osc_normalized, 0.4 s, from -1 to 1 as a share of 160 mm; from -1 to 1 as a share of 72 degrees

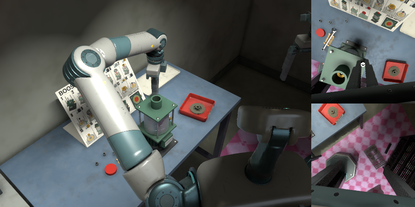R 455 -345 419, 1 0 -100, 0 -100 0, 128. L 605 189 268, 0 0 -100, 95 -33 0, 12. Base. Camera -313 318 1088, 71 -10 -69, -14 -99 0

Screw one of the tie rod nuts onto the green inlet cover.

[0.000, 0.000, 0.000, 0.000, 0.000, 0.000, -1.00, -0.001, 0.000, -0.003, 0.002, 0.001, -0.657, 1.00, 0.000, 0.000, 0.000]
